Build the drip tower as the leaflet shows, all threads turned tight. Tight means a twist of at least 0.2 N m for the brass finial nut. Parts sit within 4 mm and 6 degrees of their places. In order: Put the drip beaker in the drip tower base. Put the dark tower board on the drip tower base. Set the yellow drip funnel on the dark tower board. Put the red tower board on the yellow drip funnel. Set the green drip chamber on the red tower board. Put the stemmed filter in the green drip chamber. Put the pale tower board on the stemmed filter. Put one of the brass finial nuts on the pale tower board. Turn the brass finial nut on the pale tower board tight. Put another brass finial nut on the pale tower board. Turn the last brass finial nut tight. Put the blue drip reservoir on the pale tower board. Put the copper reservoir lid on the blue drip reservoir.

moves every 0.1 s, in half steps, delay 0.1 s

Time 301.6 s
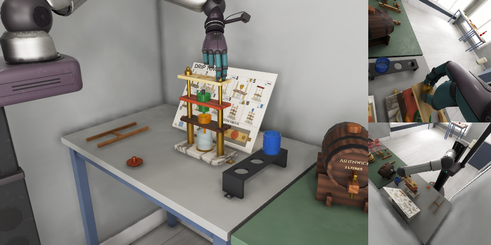C521 R527560505500600500494500400018t513529624i525561625m507563625r489542556l478541551e442477530

Rt509526491
hold
hold
R499498498501508502500
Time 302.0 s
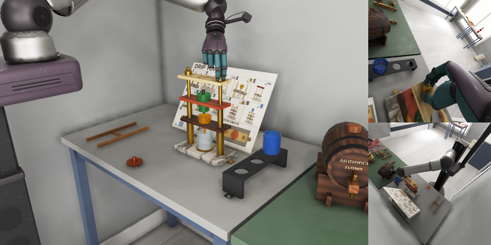C521 R527560505500600499490499400018t514529624i525561625m507563625r489542556l478541551e443478530

R499498498501514502500
R499498498500518500500
R499498498502518499500
R498498497502518499500
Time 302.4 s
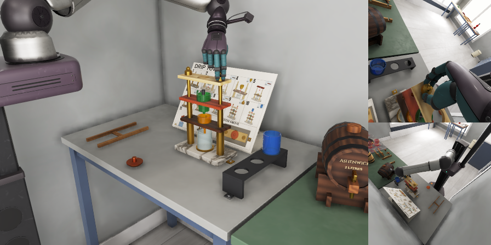C521 R527560505500600500483500401018t514529624i525561625m507563625r489542556l478541551e445479530

R498498497500518500500t509525491i497489496m498487494
hold
R499498498500508500500
Rt510526491i497488496
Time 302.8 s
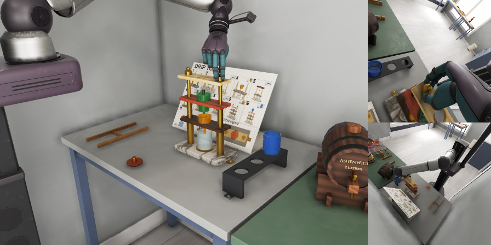C521 R527560505500600500475500403018t513529624i524562625m505563625r489542556l478541551e447480529

hold
Rt511527490m500487494
Rt508520494i498490497m500490496
Rt503507499i499497499m500496499
R498496497t500499500i500501500m500501500
Rt500497500i500503500m500503500
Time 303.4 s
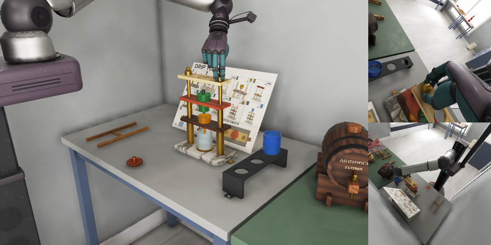C521 R527560505500600500474500403019t513528624i524562625m505563625r489542556l478541551e447480529

R498492497t501495500i500505500m500505500
R499482498t502484500i501517500m500516500r500500503l500500503
R499472498t502475499i500528499m500524500r500499504l500499503
R499460498t501476500i499526500m501525500r500498507l501498506
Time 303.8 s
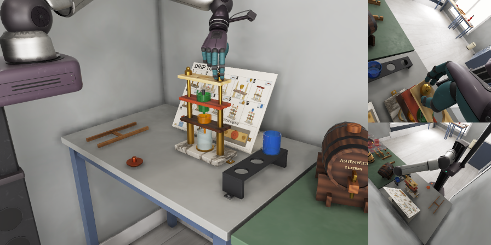C521 R527558505500600500474500403042t514518625i525575626m505575626r490542558l478541552e447479528

R497452495500498500500i499515500r500500504l501499503
R492458491500492500500t500494500r500501503l500500503
R485472484500484500500r500500502l500500502
R475486476500474500500r500500502
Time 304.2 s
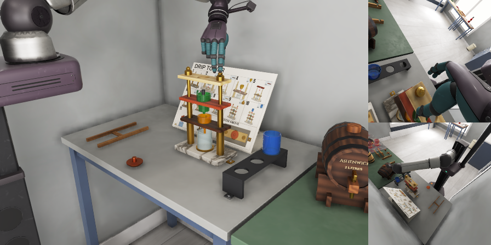C521 R526551504500600500476500403082t515498624i524595626m506595626r490542563l478540557e446475528

R470494467500466500500
R470500460500460500500r500499501l501500501
R474506455500456500500r500499501e449468506
R482512450500454500500
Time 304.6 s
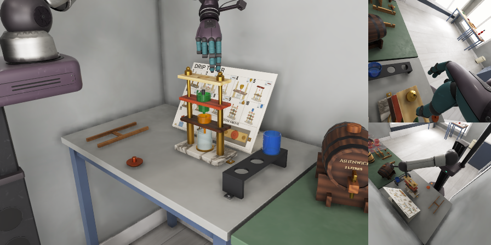C521 R522550499500600500496500400082t515498624i524595626m506595626r490541565l478540559e438469529

R489516448500454500500r500500501l500499501
R499522446500454500500
R506528446500456500500
R516534447499456498500
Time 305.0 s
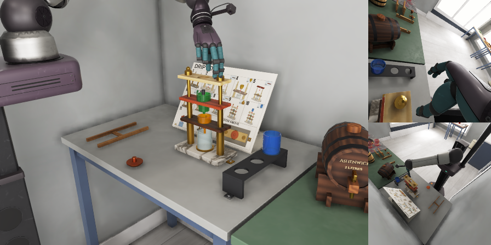C521 R520553491500600501524501403082t515498624i524595626m506595626r490541566l478539560e432463528

R522538448499456498500
R531544452499454498500
R540548458500454500500
R550554466500454500500
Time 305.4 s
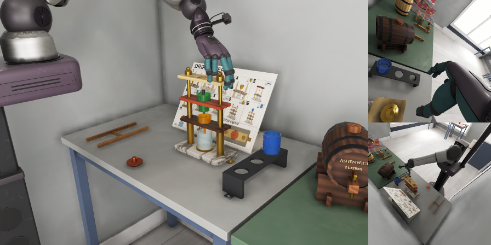C521 R525560482500600500549500413082t515498624i524595626m506595626r490541566l478539560e435461525

R559558474500456500500
R569562485501456497500
R578564496501454497500
R584566506502454499500
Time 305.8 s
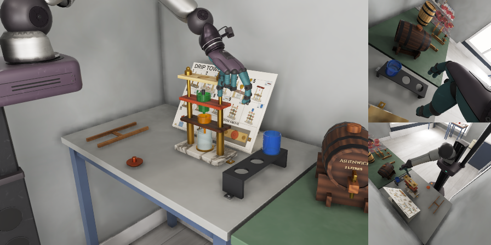C521 R535571478500600500571500429082t515498624i524595626m506595626r490541566l478539560e447462519

R590568512500454500500
R592568515500456500500
R593568517502456499500
R586562517502458499500
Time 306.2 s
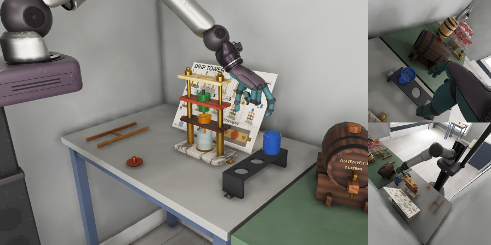C521 R551582481499600499587500451082t515498624i524595626m506595626r490541566l478539560e462468510

R575554514502464499500
R559542510501472497500
R541530509501480497500
R522516505
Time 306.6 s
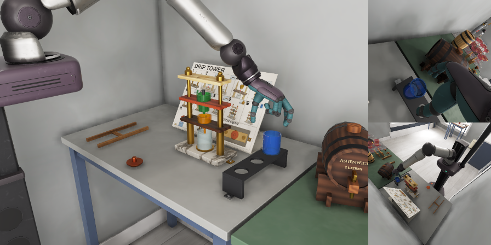C521 R563592483500600500595500470082t515498624i524595626m506595626r490541566l478539560e474476499

R508506502
hold
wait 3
R497498502
hold
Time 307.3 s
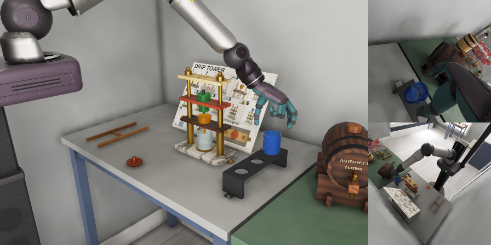C521 R566593484500600500596500473082t515498624i524595626m506595626r490541566l478539560e477478496

R497498502
hold
hold
R499514498t500505500i500496500m500495500
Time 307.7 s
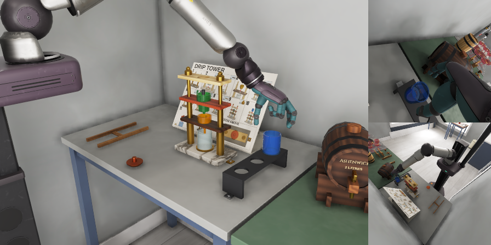C521 R565593484500600500596500473082t515498624i524595626m506595626r490541566l478539560e476478497

R500530500
R502548499t500505500i500496500
R502554499t500504500i500496500m500495500
R501548497t500504500i500496500m500495500
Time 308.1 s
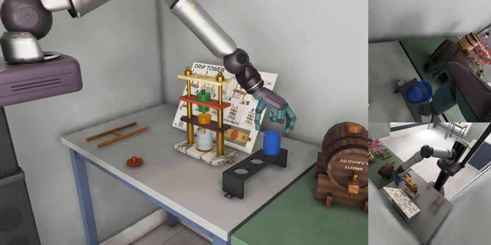C521 R566599484500600500596500473072t515503624i524591626m506591626r490541566l478539560e477482497

R499538498t500504500i500496500m500495500
R496522498t500504500i500496500m500495500
Rt500504500i500496500m500495500
R497500499500498500500t500504500i500496500m500495500
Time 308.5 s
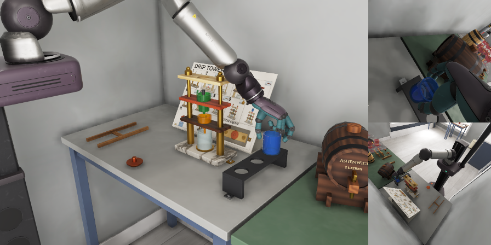C521 R566605484500600500596500473062t515508624i524586626m506584626r490541566l478539560e479488498

Rt500504500i500496500m500495500
Rt500504500i500496500m500495500
Rt500504500i500495500m500494500
Rt500499500i500495500m500500499
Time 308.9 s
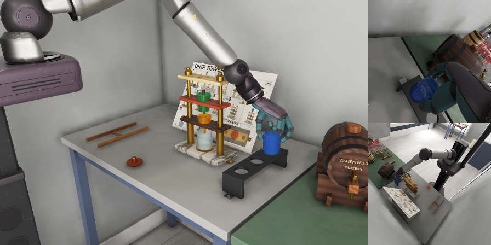C521 R566605484500600500597500474053t515512624i524581626m506579626r490541566l478539560e479488497

Ri500495500
Rt500504500i500499500m500497499
Rt501514499i499496499m500493499r500500498l501501498
R499486498t501522497i499492499m500489498r500500497
R499472498t501523496i499490498m500489497l501501497
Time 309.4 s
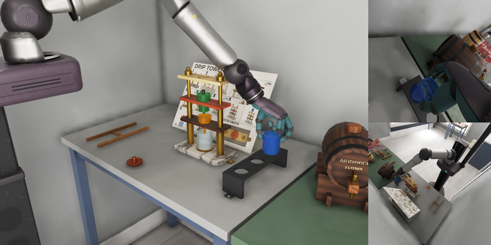C521 R566605484500600500597500474051t515512625i524578626m506577625r490541566l478539559e479488497

R500452500t501523496i499489498m500487497r500500497
R497438499i499488498r500500497l501500498
R495428503l500500498
R493422507500498500500r500500497l500500498
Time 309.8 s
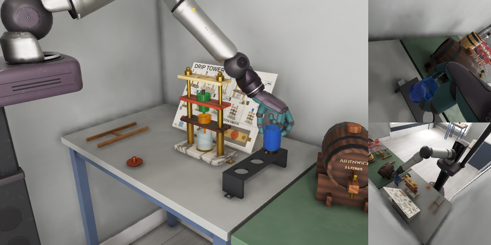C521 R566599484500600500597500474049t515514624i524577625m506577625r490541562l479540556e478483497

R484410520500494500500
R476396534500492500500r500501497l500501498
R465388546501488502500
R459386554501486502500
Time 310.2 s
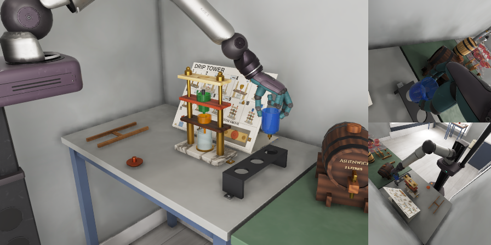C521 R564584487500600500597500476048t515513624i524577625m506577625r490541559l479540554e473471496

R455388559500484500500r500501498l500501498
R451388561500482500500
R450390563500482500500
R447392562498482501500
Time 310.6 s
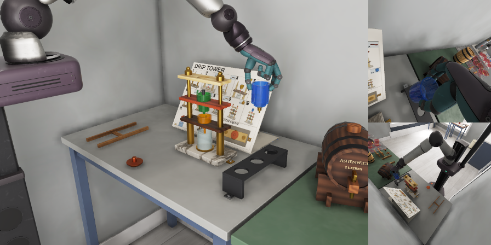C521 R557565497500600500599500485048t515513624i524577625m506577625r490542557l478542552e462455496

R440396562498482501500
R433400559500480500500
R420408553501480502500
R411420547501480502500
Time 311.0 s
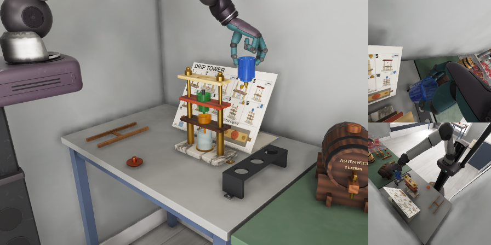C521 R547547508500600499600500496048t515513624i524577625m506577625r490542556l478542551e449442495

R401442539501480502500
R396464530500480500500
R396488523500482500500
R402506517500482500500
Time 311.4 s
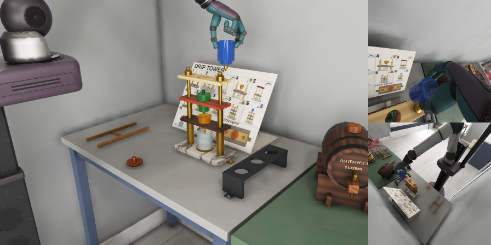C521 R531536515500600500600500508048t515513624i524577625m506577625r490542556l478542551e434432490

R422514511498486501500
R442516506499490503500
R469510503
R485504498
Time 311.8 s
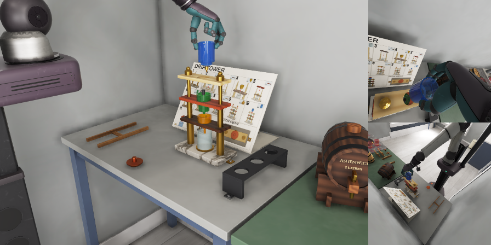C521 R516537518500600499598500517048t515513624i524577625m506577625r490542556l478542551e426429488

hold
hold
hold
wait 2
R501498497
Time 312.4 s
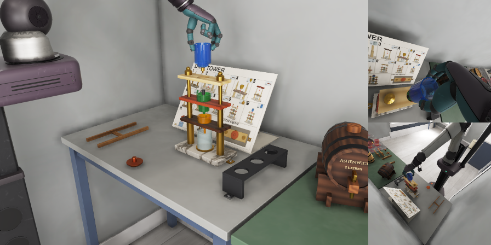C521 R515538518499600499598501518048t515513624i524577625m506577625r490542556l478542551e425428488

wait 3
R500510496499500498500
R498524494496500498500
R498540494
R498546497
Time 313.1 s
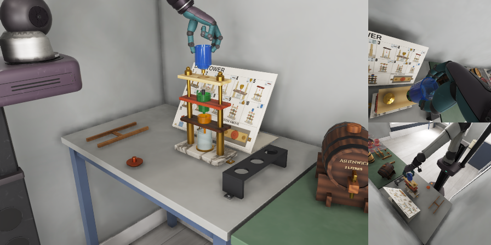C521 R515540518500600498598500518048t515513624i524577625m506577625r490542556l478542551e426429489

R498546497
R499540498
R499528498
R501520497
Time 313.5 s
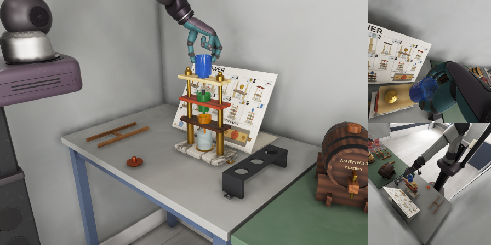C521 R515548518500600497598500518048t515513624i524577625m506577625r490542556l478542551e429432494

hold
hold
R499500498
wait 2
Rt501512499i499495500m500493499
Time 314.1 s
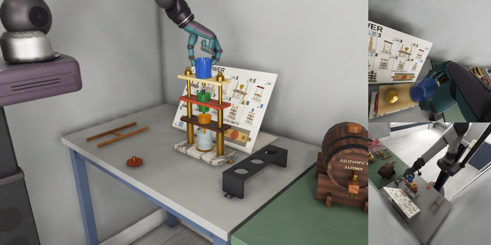C521 R515550518500600498598500518049t515513624i524577625m506577625r490542556l478542551e430433496

R498498497t500500501i500499500m500499500
R498496497t500498500i500502500m500502500
R498494497t500497500i500504500m500504500
R499484498t500494499i500509500m500509500r500499502l500499501
R501470497m500508500l500500503
R500460493t500498500i500504500m500505500r500499506l501498505
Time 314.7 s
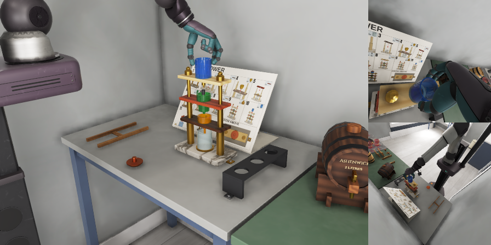C521 R515549518500600497598500518058t516509625i524582626m506582625r490542557l478541551e429433495

R502458485500504500500r500499504l501499503
R507468462500510500500l501498504
R509480443500516500500i499500500r500500502
R501500431502520499500r500500502
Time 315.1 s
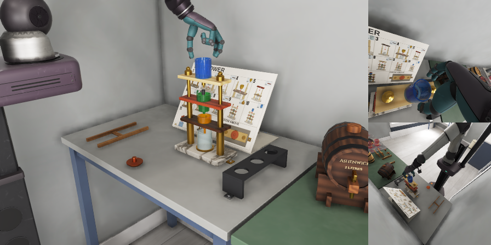C521 R515543516500600497599500516065t515507625i524586626m506586625r490540562l479540556e426430491

R488518432501522497500r500500502l500500502
R463544441501524497500r500500502
R440564453501524497500r500500502
R421582465501526497500
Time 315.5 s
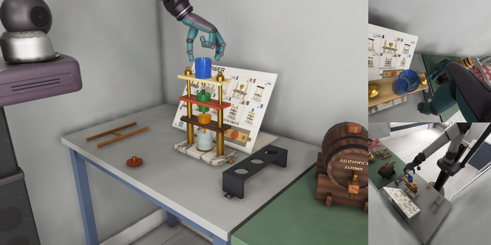C521 R514545504501600498600499503064t515507625i523586626m506586625r490540564l479539559e425430493

R411590476501526497500
R407598483500526496500
R405600489500524496500
R406602490500522496500
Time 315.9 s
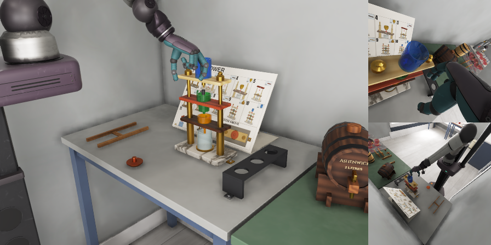C521 R500560500502600498599498488064t515507625i523586626m506586625r490540566l479539559e418439510

R408602492502522496500
R409604494501522497500
R408604497501522497500e422624587
R408604497501522497500
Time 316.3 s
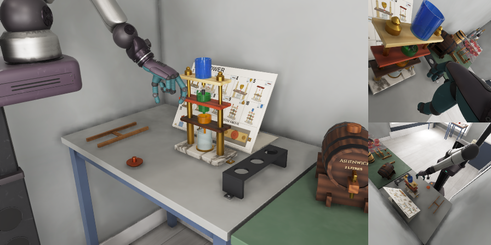C521 R484578499505600498597495475064t515507625i523586626m506586625r490540566l479539559e409457529

R408606497501522497500
R408606497501522497500
R411604497500522500500
R416596498500520500500
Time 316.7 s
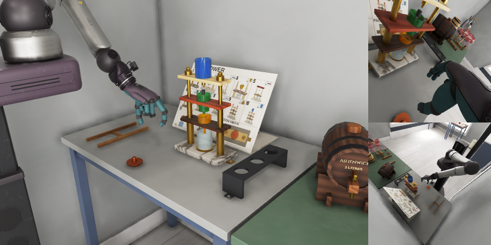C521 R468597499507600498592493462064t515507625i523586626m506586625r490540566l479539559e392479540

R425586498500518500500
R442568499500514500500
R458548498501510502500
R477526498
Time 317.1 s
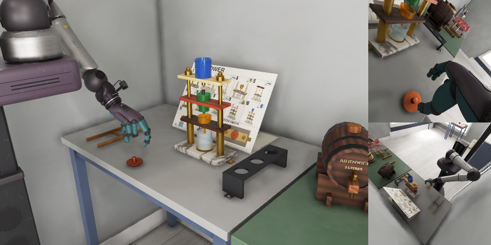C521 R455612499507600497587492452064t515507625i523586626m506586625r490540566l479539559e375497540

hold
hold
hold
R502506499t500504500i500496500m500495500
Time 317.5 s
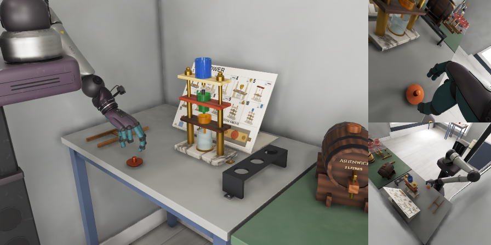C521 R452616499506600497586493450064t515507625i523586626m506586625r490540566l479539559e373500540

R502512499
R503518501t500504500i500496500m500495500
R503518501t499504500i500495500m500495500
R503518501t499504500m500495500
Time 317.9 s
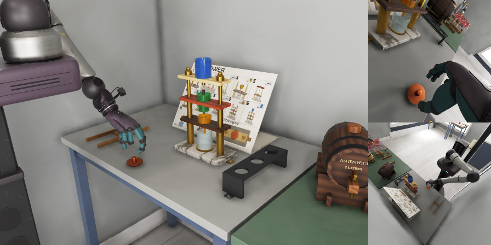C521 R452618499506600497586493450056t516511625i523582626m506581626r490540566l479539559e373501540

R500518500t500504500i500495500m500495500
R502520499t500504500i500495500m500495500
R502520499t500504500i500495500m500495500
R502520499t500504500i500494500m500495500
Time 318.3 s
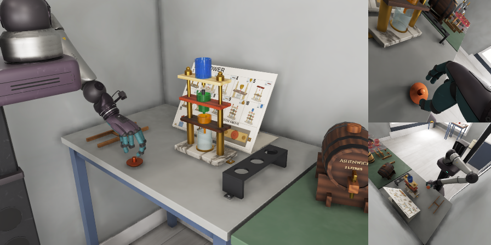C521 R452621500506600497586493450044t515516625i523576626m506575626r490540566l479539559e373505540

R502518499t500505500i500494500m500495500
R501518497t500505500i500494500m500495500
R500518500t500505500i500494500m500495500
R499518498t500505500i500494500m500495500
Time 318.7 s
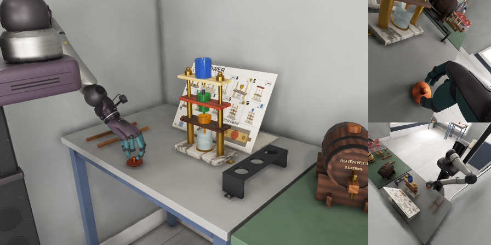C521 R452625500506600497586493450032t515521625i523568626m506568626r490540566l479539559e374508540

R499518498t500505500i500494500m500495500
R501512497t500506500i500494500m500494500
Rt500506500i500494500m500494500
Rt500506500i500494500m500494500
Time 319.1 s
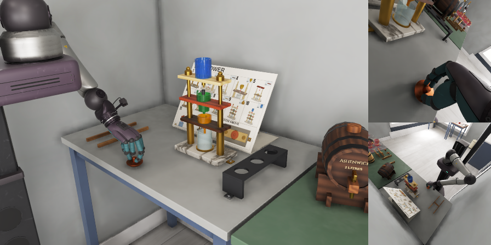C521 R452627500506600497586493450019t515527625i523561626m506561626r490540566l479539559e373511540

Rt500506500i500494500m500494500
Rt500506500i500494500m500494500
Rt500502499i500498499m500498499
Rt500509497i499496498m500496497l500500499
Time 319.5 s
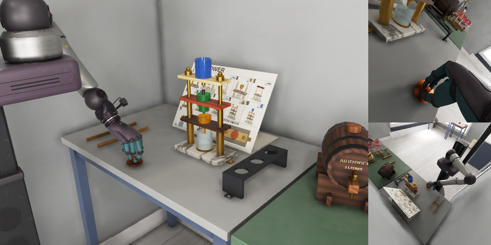C521 R452627500506600497586493450010t515531625i524556627m506556627r490540566l479539559e374511540

Rt501515495i498493497m500494496r500500497l501500497
Rt502519494i498491497m499492496
Rr500500497l501501497
Ri498491496m499491496r500500497l501501498
